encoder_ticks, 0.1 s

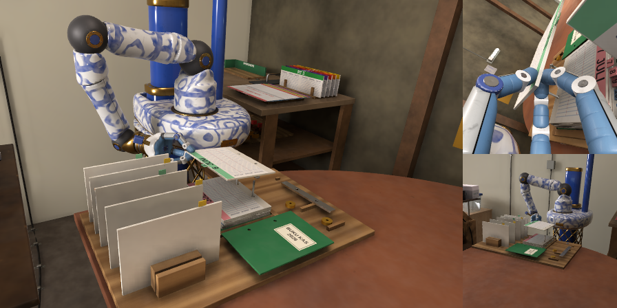R joints 81 72 -7 131 66 91 -24, 280 -123 145, 88 48 7, 7 2 -100, 0, tips 0 -11 146, 6 4 145, -4 4 145. Torso joints 549. Base. Camera 1071 -516 524, -77 51 -39, 53 84 6
2968,2867,1967,3534,2797,3087,1775,0,0,-11,146,6,4,145,-4,4,145,549,0,0,2048

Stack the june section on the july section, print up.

2983,2935,1974,3497,2811,3086,1759,24,0,12,130,-20,-12,122,22,-12,121,549,0,0,2048
